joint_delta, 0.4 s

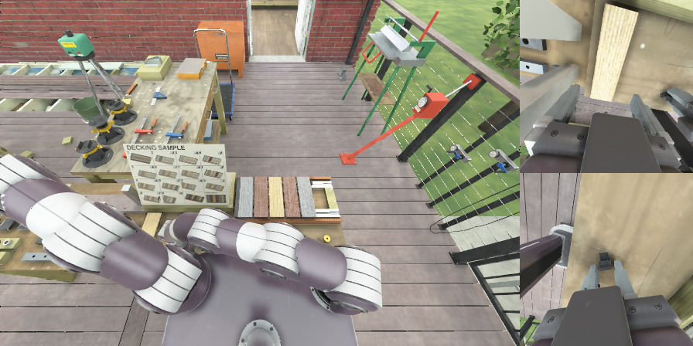R joints -72 80 7 55 0 38 -47, 212 301 25, 0 0 -100, 87 49 0, 30. L joints 62 42 20 104 0 14 -60, 227 511 121, 0 0 -100, 3 -100 0, 94. Torso joints 854. Base. Head 0 55. Camera 10 3 879, 58 0 -82, 0 -100 0

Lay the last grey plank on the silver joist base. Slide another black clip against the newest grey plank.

R500499500500499501501470 B500500500 E500500
